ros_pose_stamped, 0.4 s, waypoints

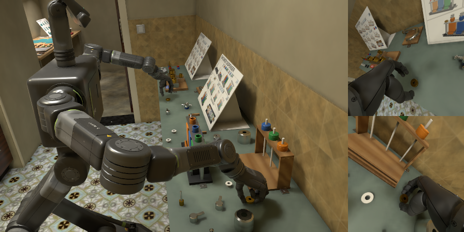R 573 -301 836, 0 0 -100, 100 1 0, 22, tips 15 26 124, 24 63 125, 6 64 125, -10 40 66, -22 39 59. L 361 607 876, 1 0 -100, -71 -70 0, 50, tips 15 -15 124, 23 -79 125, 6 -80 126, -10 -40 66, -21 -39 60. Base. Camera 315 -964 1470, 5 90 -43, 99 -8 -7
right_pose: {position: {x: 0.5727, y: -0.3011, z: 0.8357}, orientation: {x: -0.704, y: -0.710, z: -0.001, w: 0.000}}
right_gripper: {position: 0.0218}
right_thumb: {thumb_x: 0.0153, thumb_y: 0.0265, thumb_z: 0.1243}
right_index: {index_x: 0.0239, index_y: 0.0628, index_z: 0.1251}
right_middle: {middle_x: 0.0065, middle_y: 0.0638, middle_z: 0.1250}
right_ring: {ring_x: -0.0102, ring_y: 0.0404, ring_z: 0.0656}
right_little: {little_x: -0.0216, little_y: 0.0391, little_z: 0.0593}
left_pose: {position: {x: 0.3613, y: 0.6075, z: 0.8758}, orientation: {x: -0.923, y: 0.385, z: -0.003, w: 0.000}}
left_gripper: {position: 0.0498}
left_thumb: {thumb_x: 0.0152, thumb_y: -0.0147, thumb_z: 0.1242}
left_index: {index_x: 0.0235, index_y: -0.0795, index_z: 0.1251}
left_middle: {middle_x: 0.0063, middle_y: -0.0795, middle_z: 0.1256}
left_ring: {ring_x: -0.0097, ring_y: -0.0405, ring_z: 0.0663}
left_little: {little_x: -0.0212, little_y: -0.0392, little_z: 0.0597}
base: {forward: 0.0000, left: 0.0000, turn_left: 0.000}

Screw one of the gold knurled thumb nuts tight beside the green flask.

right_pose: {position: {x: 0.5730, y: -0.3008, z: 0.8534}, orientation: {x: -0.707, y: -0.707, z: 0.002, w: 0.001}}
right_gripper: {position: 0.0057}
right_thumb: {thumb_x: 0.0163, thumb_y: 0.0395, thumb_z: 0.1213}
right_index: {index_x: 0.0228, index_y: 0.0572, index_z: 0.1240}
right_middle: {middle_x: 0.0064, middle_y: 0.0578, middle_z: 0.1231}
right_ring: {ring_x: -0.0102, ring_y: 0.0404, ring_z: 0.0611}
right_little: {little_x: -0.0206, little_y: 0.0402, little_z: 0.0563}
left_pose: {position: {x: 0.3614, y: 0.6074, z: 0.8759}, orientation: {x: -0.923, y: 0.385, z: -0.003, w: 0.000}}
left_gripper: {position: 0.0495}
left_thumb: {thumb_x: 0.0153, thumb_y: -0.0145, thumb_z: 0.1242}
left_index: {index_x: 0.0234, index_y: -0.0796, index_z: 0.1251}
left_middle: {middle_x: 0.0062, middle_y: -0.0789, middle_z: 0.1258}
left_ring: {ring_x: -0.0098, ring_y: -0.0405, ring_z: 0.0666}
left_little: {little_x: -0.0206, little_y: -0.0392, little_z: 0.0593}
base: {forward: -0.0002, left: -0.0003, turn_left: -0.001}
